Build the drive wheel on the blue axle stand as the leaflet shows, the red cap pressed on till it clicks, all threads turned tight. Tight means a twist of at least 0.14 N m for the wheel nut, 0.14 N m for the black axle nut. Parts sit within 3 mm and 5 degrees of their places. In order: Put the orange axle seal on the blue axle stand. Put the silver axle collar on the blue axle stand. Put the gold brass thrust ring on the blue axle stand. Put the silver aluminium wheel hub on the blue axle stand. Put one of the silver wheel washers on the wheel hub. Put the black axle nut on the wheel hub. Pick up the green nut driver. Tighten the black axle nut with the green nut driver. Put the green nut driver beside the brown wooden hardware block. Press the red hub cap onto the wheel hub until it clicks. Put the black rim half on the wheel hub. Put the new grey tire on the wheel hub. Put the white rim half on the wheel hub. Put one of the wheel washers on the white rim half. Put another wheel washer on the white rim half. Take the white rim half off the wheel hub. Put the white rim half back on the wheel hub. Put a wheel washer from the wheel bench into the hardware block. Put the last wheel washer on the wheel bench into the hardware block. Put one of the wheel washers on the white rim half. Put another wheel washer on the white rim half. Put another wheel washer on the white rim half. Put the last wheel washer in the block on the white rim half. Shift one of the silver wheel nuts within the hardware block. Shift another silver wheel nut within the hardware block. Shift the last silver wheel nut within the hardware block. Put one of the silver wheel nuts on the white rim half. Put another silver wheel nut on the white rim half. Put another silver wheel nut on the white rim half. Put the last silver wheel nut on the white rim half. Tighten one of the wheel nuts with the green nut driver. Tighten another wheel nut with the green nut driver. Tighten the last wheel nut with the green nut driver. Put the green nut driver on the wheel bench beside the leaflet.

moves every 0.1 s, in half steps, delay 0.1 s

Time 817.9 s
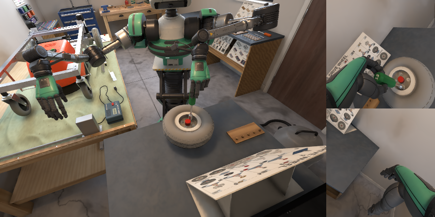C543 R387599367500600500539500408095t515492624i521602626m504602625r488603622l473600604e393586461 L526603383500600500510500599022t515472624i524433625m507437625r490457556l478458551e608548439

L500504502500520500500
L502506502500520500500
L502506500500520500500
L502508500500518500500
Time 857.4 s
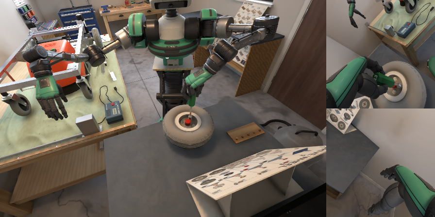C543 R388599366500600500539500408095t515492624i521602626m504602625r488603622l473600604e392586461 L524606384501600500600499501024t515473624i524434625m507434625r490457556l478458551e610558438

L498500502500612500500
L498500502500612500500e409508441
L498502502500612498500e401488449
L498502500498610498500
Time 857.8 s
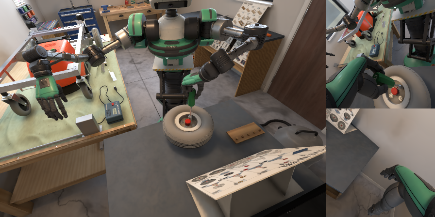C543 R387599366500600500539500408095t515492624i521602626m504602625r488603622l473600604e392586461 L524606384499600500571501429024t515473624i524434625m507434625r490457556l478458551e595563427

L498500500498610498500
L500500502498606496500e412480475
Re500502498 L500500502498602496500e420438491
L500500502498600496500e424412505
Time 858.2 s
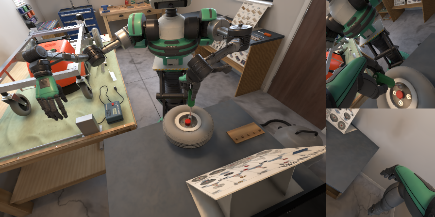C543 R387599366500600500539500408095t515492624i521602626m504602625r488603622l473600604e392586461 L524606384499600500502500400024t515473624i524434625m507434625r490457556l478458551e575560421

L502498500498604496500e434420513
L502498500498582498500
L502500500500542498500
hold
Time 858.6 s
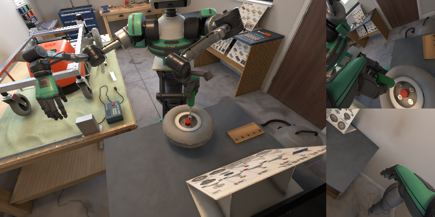C543 R387599367501600500539500408095t515492624i521602626m504602625r488603622l473600604e392586461 L524606384500600500443500418024t515473624i524434625m507434625r490457556l478458551e563546422

hold
hold
Lt501494499i500504499m500503499
L500500500498498500500t500501500i500499500m500499500
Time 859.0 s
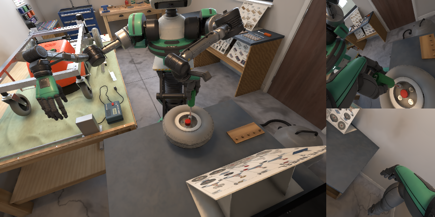C543 R387599366500600500539500408095t515492624i521602626m504602625r488603622l473600604e393586461 L524606384500600500442500419024t515473624i524434625m507434625r490457556l478458551e563546422

hold
L502500500500490500500t500501500i500498500m500498500e498494502
L500500500502454500500t500502500i500498500m500498500e504504500
L500498500500414500500t500503500i500497500m500497500
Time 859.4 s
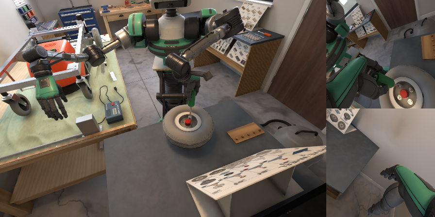C543 R387599367500600500539500408095t515492624i521602626m504602625r488603622l473600604e392586461 L524606384500600500447500415028t515475625i524432626m507432626r490457556l478458551e563546422

L502498500500394500500t500505500i500495500m500494500r500501502l500501501e548508503
L504498498500390502500r500502506l501502505
L502498500502390502500r500501505l500501504e586512517
L502498502502388502500r500501503l501501506e602524521
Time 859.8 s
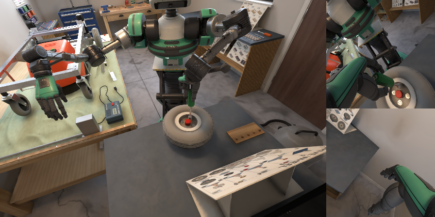C543 R387599366500600500539500408095t515492624i521602626m504602625r488603622l473600604e392586461 L524606383501600499519499402038t515480625i524427626m507427626r490459560l478460554e571547423

L502496500500388502500r500502504e610524533
L502496498500390502500l501501504
L502498500500390502500l500500502
L500496500498390502500r500500502e585476563
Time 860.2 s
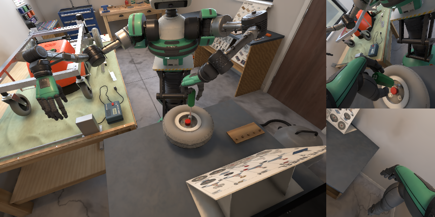C543 R387599367500600500539500408095t515492624i521602626m504602625r488603622l473600604e392586461 L524606383501600501583499444039t515480625i524426626m507426626r490461564l479461559e592551428

L500496502498388502500r500499501
L500496502498390502500r500499501e555456565
L500498502498398502500
L500498500498406502500e505428548
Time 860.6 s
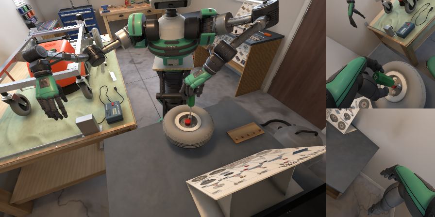C543 R387599367500600500539500408095t515492624i521602626m504602625r488603622l473600604e392586461 L524606384501600501598499519039t515480625i524426626m507426626r490460566l478461560e607545439

L498498500498414502500
L498496502500424500500
L498498504500432500500e442412525
L500500502500432500500e448436517
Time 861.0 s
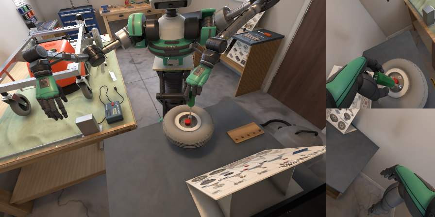C543 R387599367500600500539500408095t515492624i521602626m504602625r488603622l473600604e392586461 L524606384500600501571499570039t515480625i524426626m507426626r490460566l478461560e604529448

L500500502500428502500e460464502
L500500500500424502500e476492488
L498498498500418500500e480510470
L498502498500404500500e475530450
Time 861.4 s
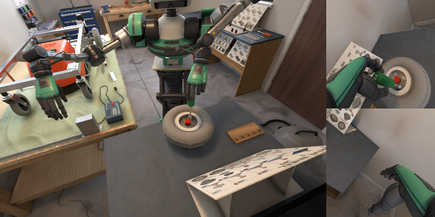C543 R387599367500600500539500408095t515492624i521602626m504602625r488603622l473600604e392586461 L524606384500600500527500596039t515480625i524426626m507426626r490460566l478461560e596520450

L498500498500394502500e461536438
L498500500500388502500
L498500502502388500500
L496500504502390500500
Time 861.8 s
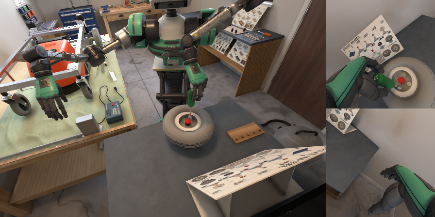C543 R387599366500600500539500408095t515492624i521602626m504602625r488603622l473600604e392586461 L524606383499600499454500589039t515480625i524426626m507426626r490460566l478461560e588525439

L498502504502390500500
L500502502502388502500e418518467
L500502500502388502500
L498500500502390502500
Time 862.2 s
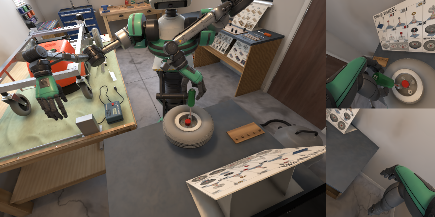C543 R387599367500600500539500408095t515492624i521602626m504602625r488603622l473600604e392586461 L524606383499600499404500530039t515480625i524426626m507426626r490460566l478461560e570527432

L498500502502410500500
L500500502502452500500
hold
hold
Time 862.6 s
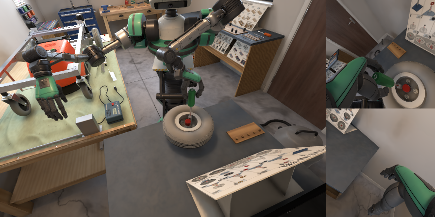C543 R387599366500600500539500408095t515492624i521602626m504602625r488603622l473600604e392586461 L524606384500600500402500479039t515480625i524426626m507426626r490460566l478461560e561533428

hold
L500500500500500500500
Lt500497500i500503500m500503500
Lt500494500i500506500m500506500
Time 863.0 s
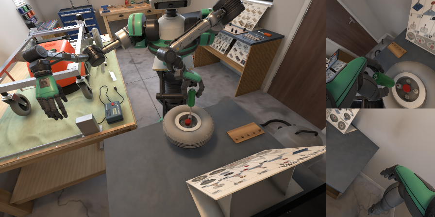C543 R387599367500600500539500408095t515492624i521602626m504602625r488603622l473600604e392586461 L524606384500600500402500479039t515480625i524426626m507426626r490460566l478461560e561533428

hold
Lt500495500i500506500m500506500
Lt500495500i500506500m500506500
Lt499500500i500501500m500506500
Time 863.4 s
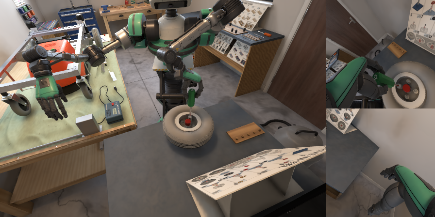C543 R387599367500600500539500408095t515492624i521602626m504602625r488603622l473600604e392586461 L524606384500600500402500479027t515475625i524433626m507433626r490460566l478461560e561533428

Lt500495499i499503499m500502499
Lt501486496i499506498m499504497r500500498l501500498
Lt501482495i499508498m499505497r500500497
Lm499506498r500500497l501500497
L500498500i499509498m500507498r500500497
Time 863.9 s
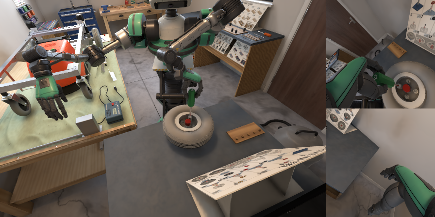C543 R387599366500600500539500408095t515492624i521602626m504602625r488603622l473600604e392586461 L524606384500600500402500479024t515473624i524434626m506435625r490460563l479461558e561533428

L500498500500506500500r500500497l501500498e498492504
L500498500500516500500t502484496i498510497r500500497l500500498
L500498500500550500500
L500498502500588500500r500499497l500500498e540468524
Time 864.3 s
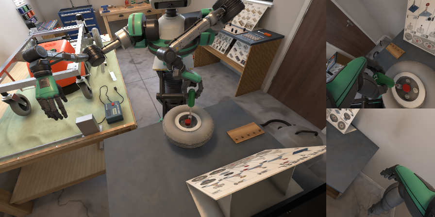C543 R387599366500600500539500408095t515492624i521602626m504602625r488603622l473600604e392586461 L524606383500600500401500487023t515473624i524434626m506436625r490460560l479461555e561532429

L500498502498610500500t502483495l500499498
L502498502498616500500t502480494i498511497m500508497r500499498l500499498
L502496500500616500500t502478493i498512496r500499498l500499498e584482535
L502496500500616500500m500509496
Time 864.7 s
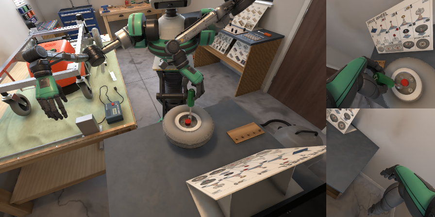C543 R387599367501600500539500408095t515492624i521602626m504602625r488603622l473600604e392586461 L524606384500600500421500561023t515473624i524434626m506436625r490459557l478460553e572527433

L500496500498616500500r500499499l500499499e601506541
L500496502498616500500r499498499e614538537
L502496500498614500500
L504498500500612500500
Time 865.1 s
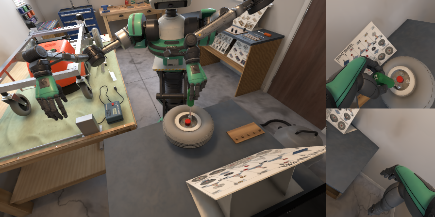C543 R387599367501600500539500408095t515492624i521602626m504602625r488603622l473600604e392586461 L524606384500600500492500600023t515473624i524434625m506436625r490458556l478459551e593528440

L504498498500604500500
L502498498500596502500
L502496496498576502500
L502496496498542502500
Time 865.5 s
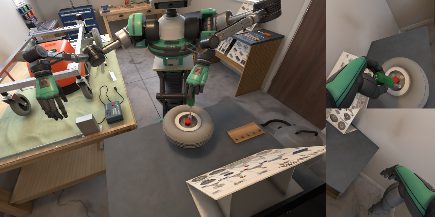C543 R387599367500600500539500408095t515492624i521602626m504602625r488603622l473600604e392586461 L524606384501600500560499580023t516473624i524434625m506436625r490457556l478458551e609540445

L500496498500514502500
hold
Lt499479493m500508497
L500496502500514500500e506516498
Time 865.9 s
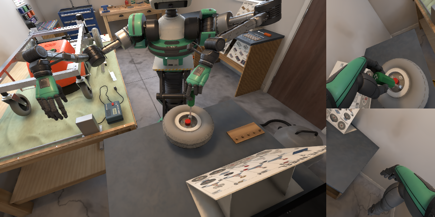C543 R387599366500600500539500408095t515492624i521602626m504602625r488603622l473600604e392586461 L524606383500600500569500572023t517473624i524434625m506436625r490457556l478458551e612543445

L500498502500546500500e512548490
L502498500500574500500e508566480
L502498500500588500500t497479494
L500498500500594500500
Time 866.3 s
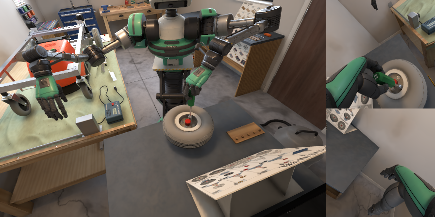C543 R387599367500600500539500408095t515492624i521602626m504602625r488603622l473600604e392586461 L524606383500600500590500543023t519473624i524433625m506436625r490457556l478458551e613551443

L498498502500594500500
L498498502500584500500t493479493i499514496e461518458
L498498502500552500500t491479493i499513497
L500498502
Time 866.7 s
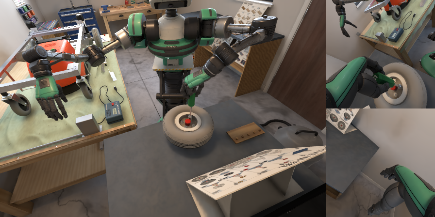C543 R387599366500600500539500408095t515492624i521602626m504602625r488603622l473600604e392586461 L524606383500600500599500485021t522472624i524435625m506436625r490457556l478458551e607558435

Lt489479493i499510497
hold
Lt488479493
hold
Lt487479492
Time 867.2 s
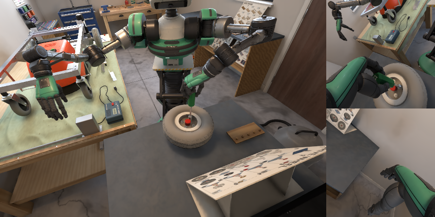C543 R387599367500600500539500408095t515492624i521602626m504602625r488603622l473600604e392586461 L524606384500600500598500482021t521472624i524435625m506436625r490457556l478458551e605558434

hold
L502498502
hold
hold
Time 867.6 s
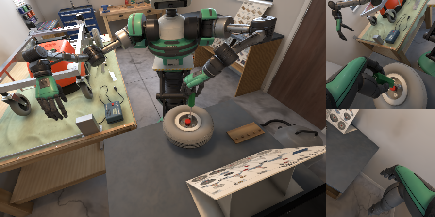C543 R387599367500600500539500408095t515492624i521602626m504602625r488603622l473600604e392586461 L524606384500600500598500482021t520472624i524435625m506436625r490457556l478458551e606558434

Lt494482494i499509497m500508497
Lt494492498i499504499m500504499
Lt499500500i500499500m500499500
Lt499501500
Lt499501500i500498500m500498500
Lt499502500i500498500m500498500
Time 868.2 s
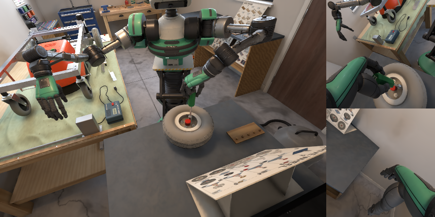C543 R387599367500600500539500408095t515492624i521602626m504602625r488603622l473600604e392586461 L524606384500600500598500482024t521474625i524434625m506434625r490457556l478458551e606558434

Lt499504500i500496500m500496500
Lt497508500i500494500m501492500r500502504l501502502
Lt496505500m501494500r500501504l501503503
Lt496503500r500502507l501502505
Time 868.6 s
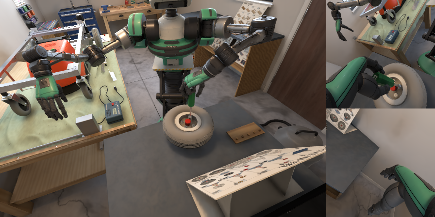C543 R387599367500600500539500408095t515492624i521602626m504602625r488603622l473600604e392586461 L524606384500600500598500481033t520478625i524430625m506429625r490458557l478459552e605558434

Lt497500500
Lr500500504l501500503
Lr500500502l500500502
Lr500500502l500500502
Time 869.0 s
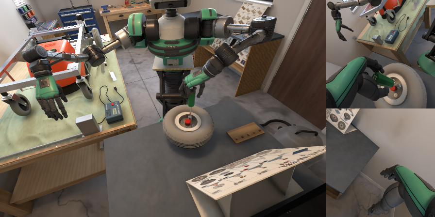C543 R387599367500600500539500408095t515492624i521602626m504602625r488603622l473600604e392586461 L524606384500600500598500481039t516481625i524427625m507426626r490460563l479461557e605558434

hold
Lr500500501l500500502
L500498500500520500500
L500498500500546500500
L498500500500544500500
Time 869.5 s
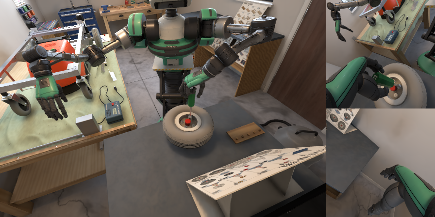C543 R387599367500600500539500408095t515492624i521602626m504602625r488603622l473600604e392586461 L524606384500600500597500477039t515480625i524427625m507426626r490459566l478461560e604558433

L498502500500522500500
L500500502500506500500
hold
Lt500498500i500501500m500502500
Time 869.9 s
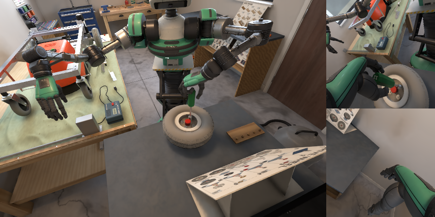C543 R387599366500600500539500408095t515492624i521602626m504602625r488603622l473600604e392586461 L524606384500600500590500457039t515480625i524427625m507426626r490459566l478461560e600560430

Lt500494500i500505500m500506500
hold
Lt500494500i499505500m500506500
Lt500495500i499505500m500506500
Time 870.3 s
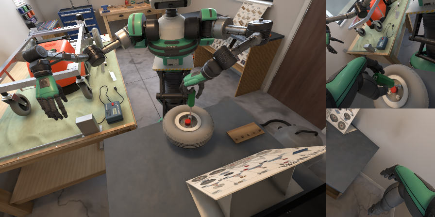C543 R387599367500600500539500408095t515492624i521602626m504602625r488603622l473600604e392586461 L524606384500600500590500457030t515476625i524431625m507431626r490459566l478461560e600560430

Lt499500500i500505500m500501500
Lt500497499i500501500m500502499
Lt500488497i500503499m499505498r500500499l501499498
Lt501481495i499506498m499508497r500500497
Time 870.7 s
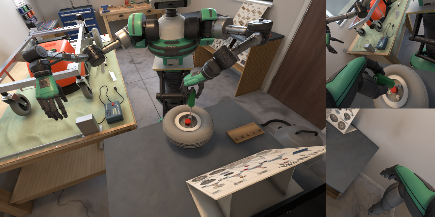C543 R387599367500600500539500408095t515492624i521602626m504602625r488603622l473600604e392586461 L524606384500600500590500457027t515475625i524435626m507433626r490459566l478461560e600560430

Ll501499497
Li499507498m500510497r500500497
L500500500500504500500t501485496r500500497l501500498
L500500500500510500500l500500498
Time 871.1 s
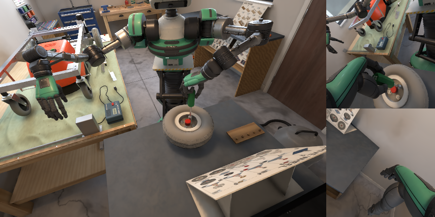C543 R387599367500600500539500408095t515492624i521602626m504602625r488603622l473600604e392586461 L524606384500600500590500457023t516472624i524435625m506433626r490459563l479460557e600560430

L500500500500542500500r500500497l500500498e466498478
L500500500500582498500
L498500500500608498500t500483495i499507498r500499497l500499498e405502453
L496502500500612500500t499480494i499508498m500510496l500499498
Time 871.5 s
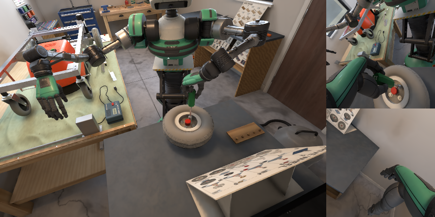C543 R388599367500600500539500408095t515492624i521602626m504602625r488603622l473600604e392586461 L524606384500600500574500433023t517472625i524435625m506434626r490460559l479460554e593560426

L498500502500582500500t499478493i498509497m500511496r500499498l500499498
L500500502500540498500t498479493i498510497r500499498l500499498
Lt496479493
Lr500499499
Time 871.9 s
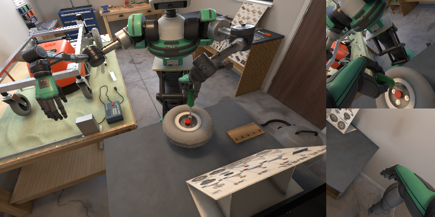C543 R387599366500600500539500408095t515492624i521602626m504602625r488603622l473600604e392586461 L524606384500600500526500404022t519472624i523435625m506435625r490458557l478459552e579561421

hold
hold
hold
L498502502t494479493
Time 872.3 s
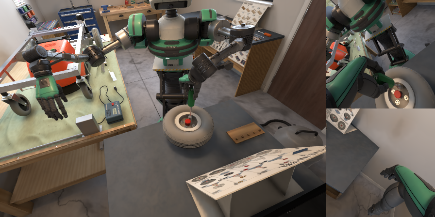C543 R387599367500600500539500408095t515492624i521602626m504602625r488603622l473600604e392586461 L524606384501600500526500403022t519472624i523435625m506435625r490458556l478458551e578561421

hold
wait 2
Lt496482494i499509497m500509496
Lt497492498i500504499m500504499
Lt500501500i500499500m500499500
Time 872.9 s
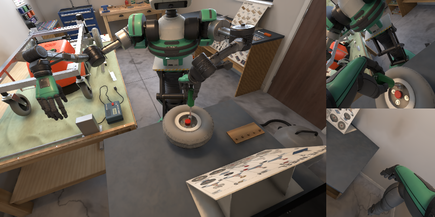C543 R387599367500600500539500408095t515492624i521602626m504602625r488603622l473600604e392586461 L524606384501600500526500403022t518472624i523435625m506435625r490458556l478458551e578561421

hold
Lt500501500i500498500m500498500
Lt499501500i500498500m500498500
Lt499503500i500496500m500496500
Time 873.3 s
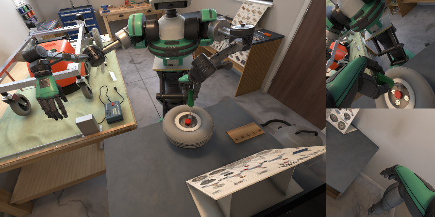C543 R387599367500600500539500408095t515492624i521602626m504602625r488603622l473600604e392586461 L524606384501600500526500403026t519474625i524433625m506433626r490458556l478458551e578561421

Lt498507500i500494500m500494500r500500503l501502502
Lt497505500r500501504l501503503
Li500497500r500502507l501502506
Lr500500504
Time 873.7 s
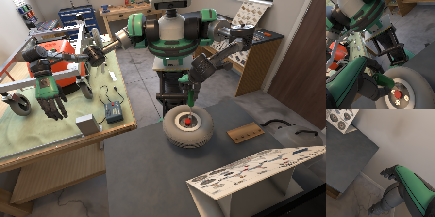C543 R387599367500600500539500408095t515492624i521602626m504602625r488603622l473600604e392586461 L524606384501600500526500403038t516480625i524427625m506427626r490458559l479461554e578561421

Lr500500504l500500503
Ll500500502
Ll500500502
Lr500500502
Lt499500500r500501501
Lr500501501
hold
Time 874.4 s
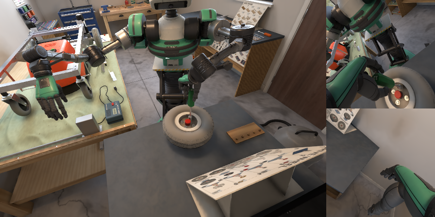C543 R387599367500600500539500408095t515492624i521602626m504602625r488603622l473600604e392586461 L524606384501600500526500403039t515480625i524427625m506426626r490460566l478461559e578561421

L502498500
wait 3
L500500500500460500500e534492514
L500500500500422500500
L504498500500402502500
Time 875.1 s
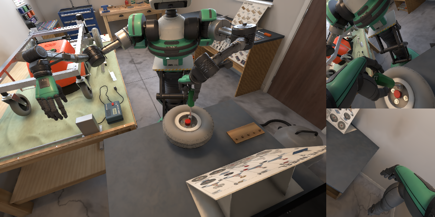C543 R387599366501600500539500408095t515492624i521602626m504602625r488603622l473600604e392586461 L524606384501600500542499409039t515480625i524427625m506426626r490460566l478461559e580560422

L504498502500400502500e591496545
L502496500500400502500
L500496500500406502500
L500500502500438502500
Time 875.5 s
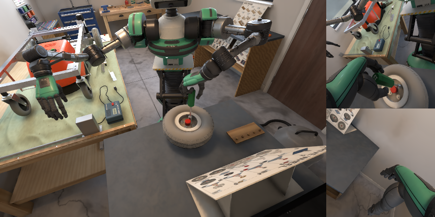C543 R388599367500600500539500408095t515492624i521602626m504602625r488603622l473600604e393585461 L524606384501600500591499458039t515480625i524427625m506426626r490460566l478461559e598559429

hold
L500498498500496502500
hold
L500500500t500497500i500502500m500503500
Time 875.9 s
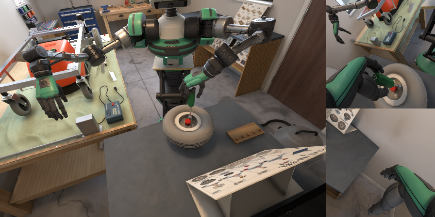C543 R387599367500600500539500408095t515492624i521602626m504602625r488603622l473600604e392586461 L524606384500600500597500476039t515480625i524427625m506426626r490460566l478461559e604559433

Lt500495500i500504500m500506500
Lt500495500i500504500
Lt500495500i500504500m500506500
Lt500495500i500504500m500506500
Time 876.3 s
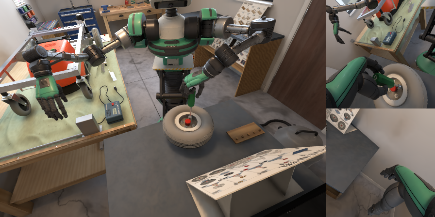C543 R387599367500600500539500408095t515492624i521602626m504602625r488603622l473600604e393586461 L524606384500600500597500475029t515475625i524431625m506432626r490460566l478461559e604559433

Lt500500499i500504500m500501499
Li500504500
Li500505500
Lt501491499i500502500m500505499
Lt501483497i499504498m500508498r500500497l501500497
